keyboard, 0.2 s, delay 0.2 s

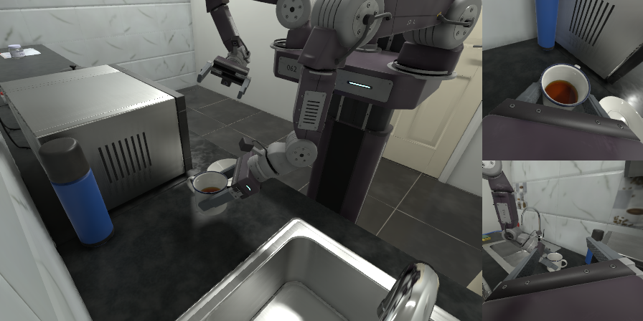R -54 242 733, -19 7 -98, -93 -32 16, 110. L -76 447 506, -80 59 9, 11 1 99, 81. Camera 1329, 1 56 83, 100 -1 0

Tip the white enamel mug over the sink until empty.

L> d30 r3 s34 q6 x10
